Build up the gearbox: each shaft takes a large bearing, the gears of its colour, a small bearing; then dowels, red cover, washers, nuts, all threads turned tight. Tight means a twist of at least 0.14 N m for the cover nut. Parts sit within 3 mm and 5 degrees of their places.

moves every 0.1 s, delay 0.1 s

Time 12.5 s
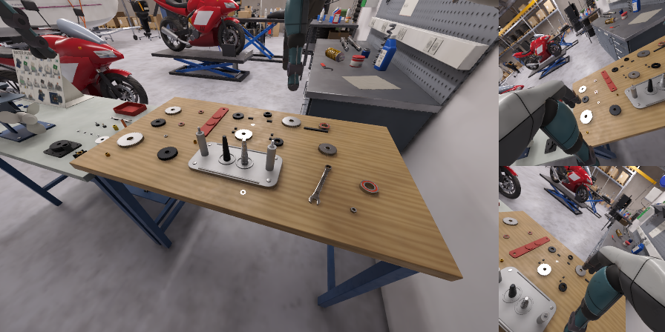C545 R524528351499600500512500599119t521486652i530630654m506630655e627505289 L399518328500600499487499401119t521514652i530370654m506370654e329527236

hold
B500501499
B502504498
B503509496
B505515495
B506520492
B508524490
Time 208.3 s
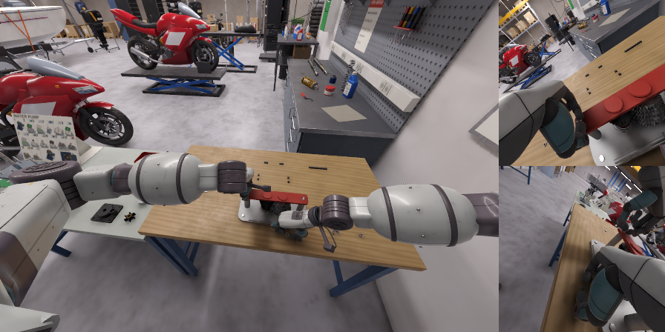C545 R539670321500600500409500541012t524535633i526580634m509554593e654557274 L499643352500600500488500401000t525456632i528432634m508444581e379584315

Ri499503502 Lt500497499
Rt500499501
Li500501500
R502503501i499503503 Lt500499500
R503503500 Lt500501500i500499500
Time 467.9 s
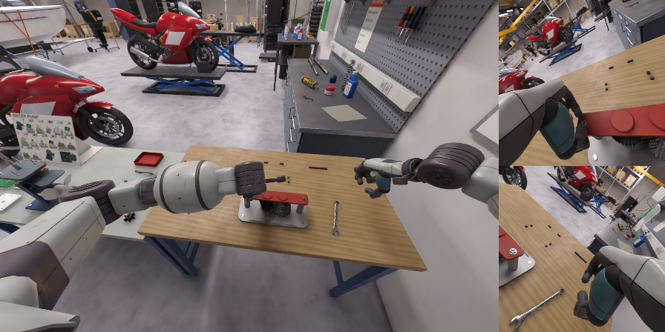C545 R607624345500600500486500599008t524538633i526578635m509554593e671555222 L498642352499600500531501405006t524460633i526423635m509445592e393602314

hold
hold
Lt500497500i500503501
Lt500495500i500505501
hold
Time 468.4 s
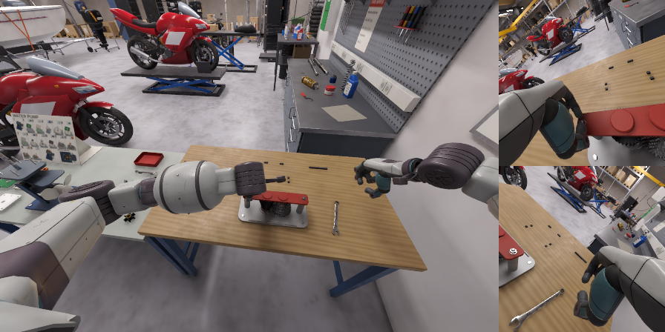C545 R607624345500600500486500599008t524538633i526578635m509554593e671555222 L498642352499600500531500405003t524459633i526425636m509445592e393602314

Lt500501500i501506500
Li501506499
Lt500500499i500501499
Lt501496498i501503497m500501499
Lm500501498
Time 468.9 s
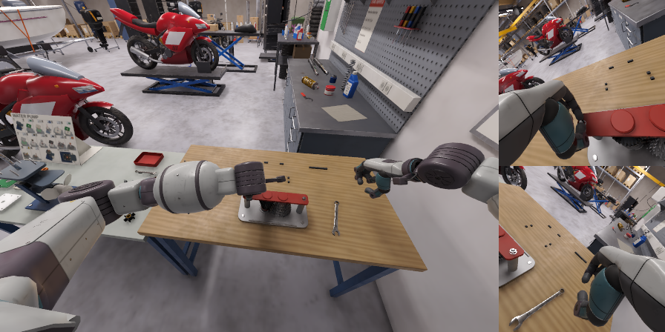C545 R607624345500600500486500599008t524538633i526578635m509554593e672555222 L498642352499600500531500405000t524458633i527430636m509445592e393602314

L500500500500502500500t501495499i501504499m500500497
L500500500500506500500m500500497
L500500501500510500500t500495498i500505498m500500497
L500500501500512500500t500494497e487489498
L500501501500512500500i501506497m500500498
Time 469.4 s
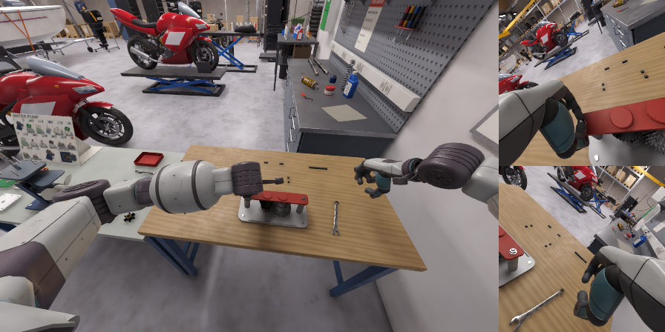C545 R607624346500600500486500599008t524538633i526578635m509554593e671555222 L498642352499600500522500402000t524458634i527430636m509446588e391601313

L500501501500511500500
L500502500500511500500t501492496m500500498
L500502500499511499500i502507496
L500503501499511499500
L500503501500511500500t500491496i501508496m500500499
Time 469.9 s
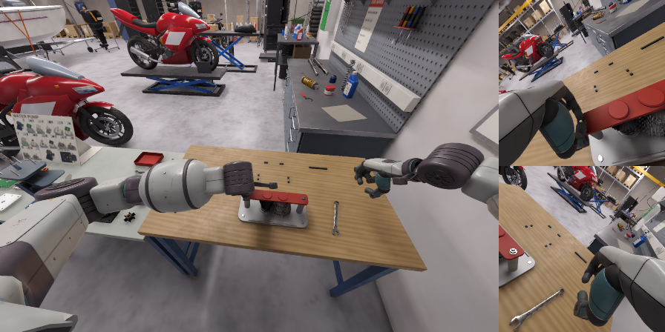C545 R607624346500600500486500599008t524538633i526578635m509554593e671555223 L498642352499600500503500400000t524458633i528430635m509446586e385597312

L500503500500512500500t501490496i501509496
L500503500500512500500e488491496
L500503501500511500500t501489495i502510495m500500499
L500503500500511500500
L500503500499510500500t501487494m500499498
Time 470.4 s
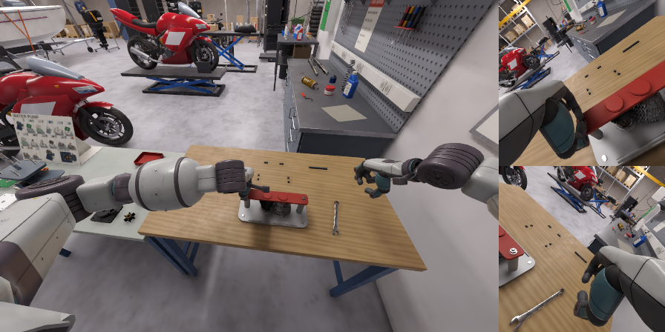C545 R607624346500600500486500599008t524538633i526578635m509554593e672555223 L498642352499600500483500401000t524458633i528431635m509446584e379593310

L500503500499509499500i502511494
L500503500500508499500
L500503500500508500500t501486493i502512493m500500499
L500503500500508500500
L500503500500507500500
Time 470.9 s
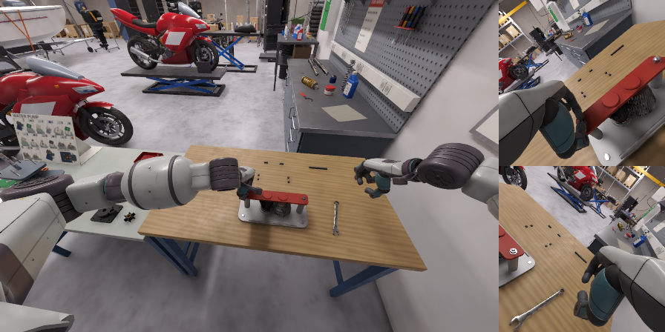C545 R607624346500600500486500599008t524538633i526578635m509554593e672555223 L498642352499600500469500405000t524458633i528430635m509445582e375591308

L500503500500507500500t501484493i502514493m500500498
L500503500500507500500
L500503500500508500500t502483492i503515492
L500503501500508500500
L500503501499507500500t502482491m500500499e495493499
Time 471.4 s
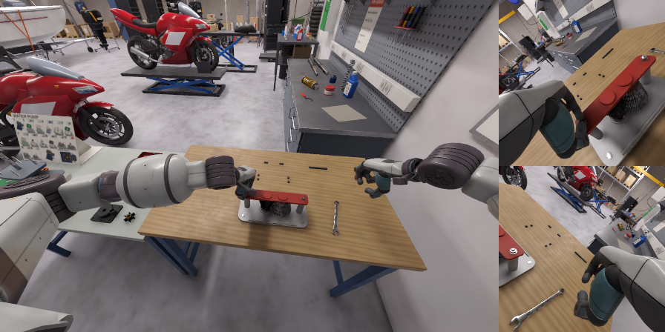C545 R607624346500600500486500599008t524538633i526578635m509554593e671555223 L498642352499600501457500410000t524457634i527430636m509445580e373589307

L500503500499507500500t502482490i504516490
L500503500500507500500
L500503500500508500500
L500503500500508500500
L500503501500508500500
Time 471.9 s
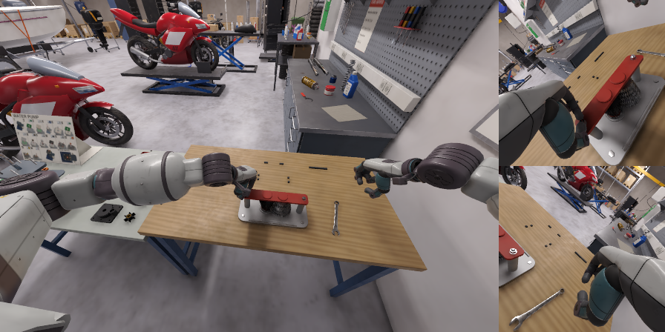C545 R607624346500600500486500599008t524538633i526578635m509554593e671555223 L498642353499600500446500416000t525458634i527430636m509445580e371586307

L500503500500507500500
L500503500500507500500
L500503500500507500500
L500503500500508500500
L500503500499508500500
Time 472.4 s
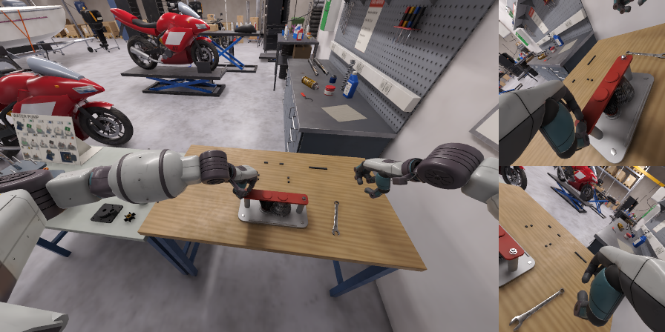C545 R607624346500600500486500599008t524538633i526578635m509554593e671555223 L498642353500600501436500423000t525458634i527430636m509445580e369584306

L500503500499508500500
L500503500500507500500
L500503500500507500500
L501503500500508501500
L501503500500508500500
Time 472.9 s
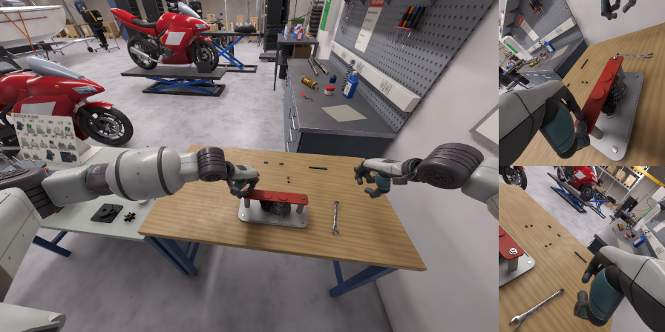C545 R607624346500600500486500599008t524538633i526578635m509554593e671555223 L499642353500600500427500431000t526458634i527430636m509445580e368582306

L501503500500508500500
L501503500499508500500e499493502
L501503500499508500500
L501503500500508500500t499481490i504516491m500499499
L501503499500506500500
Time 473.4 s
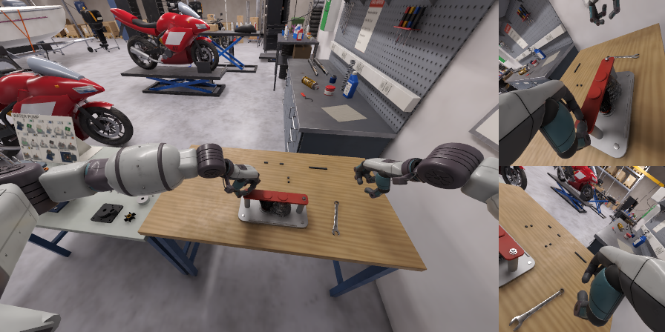C545 R607624346500600500486500599008t524538633i526578635m509554593e672555223 L499642353500600500419500441000t527458634i527430636m509445579e367579307

hold
hold
Lt499486492i503513493
Lt500495498i501505498
Lt500501500i500499500
hold
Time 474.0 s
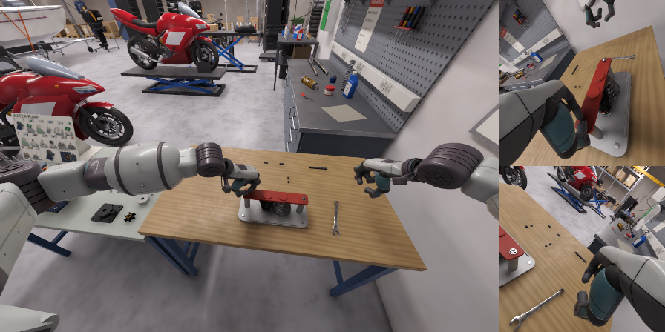C545 R607624346500600500486500599008t524538633i526578635m509554593e672555223 L499642353500600500417500444001t526458634i527430636m509444579e367578307

Lt500501500
Lt501501500i500498500
Lt500504500i499496500
Lt500507501i499491500m500501504
Lt499509500i499490500m500502508
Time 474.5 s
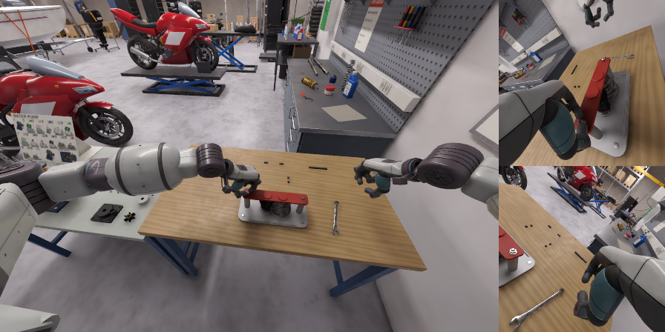C545 R607624346500600500486500599008t524538633i526578635m509554593e671555223 L499643353500600500417500445006t526461634i527426636m509444579e367578307

Lt499504499i499494499m500502509
Lt499500499m499500508
Lt499498500m499500506
hold
L500499500m500500502
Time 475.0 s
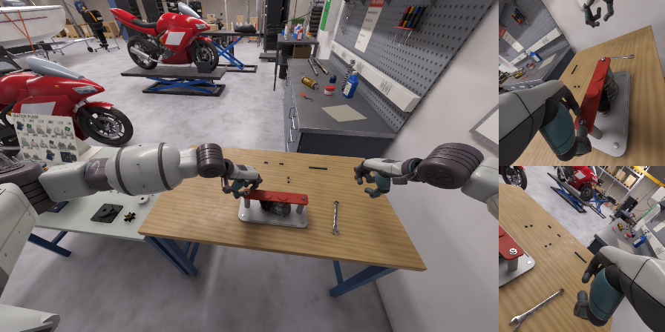C545 R607624346500600500486500599008t524538633i526578635m509554593e671555223 L499643353500600500417500445013t525466633i526418635m508446591e367579307

L500498500
L500498500
L499499500
hold
hold
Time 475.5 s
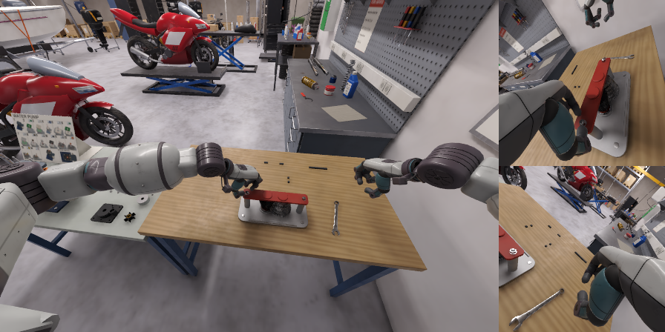C545 R607624346500600500486500599008t524538633i526578635m509554593e671555223 L499642353500600500417500445013t524466634i526418635m508446592e367578307

hold
Lt499497500i500503501
Lt500495500i501504501
Li501504500
hold
Lt500500498i500504498
Lt500503500i500501500
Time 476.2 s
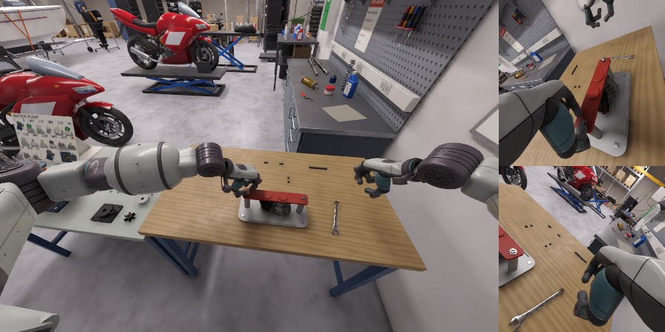C545 R607624346500600500486500599008t524538633i526578635m509554593e671555223 L499642353500600500417500445006t524461634i527423635m508446592e367578307

Lt500499500
Lt500497499i500503499m500500499
L500500500500492500500t500498500i500499500m500500501
L500500499500476500500m500500501
L500501499500463500500
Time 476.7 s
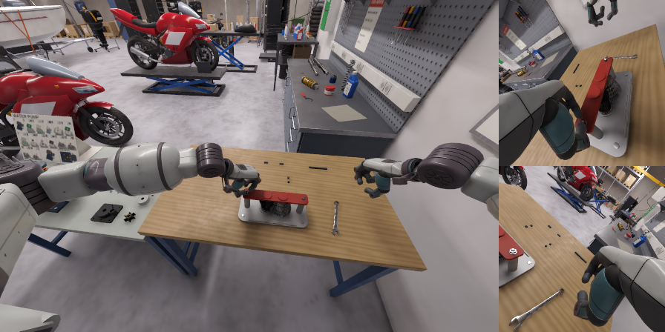C545 R607624346500600500486500599008t524538633i526578635m509554593e671555223 L499642353500600500421499439004t524460633i527424635m508446593e367579306

L500500499501455500500e520527507
L500500499501455501500
L500499499501470501500
L500499501501487501500
hold
